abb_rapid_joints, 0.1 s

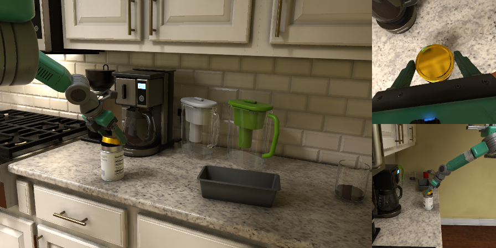R joints -72 105 122 107 110 22 -39, 535 190 147, 58 -13 -80, -21 -98 0, 84. Torso joints 290. Camera -300 -469 454, 88 41 -24, 42 -91 3
MoveAbsJ [-72.2,104.8,122.3,107.2,110.4,22.0,-38.8], vmax, fine, tool0;
g_MoveTo 84.3;
Set_torso [289.7];

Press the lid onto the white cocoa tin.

MoveAbsJ [-72.3,104.9,122.4,107.3,110.3,21.9,-38.7], vmax, fine, tool0;
g_MoveTo 74.3;
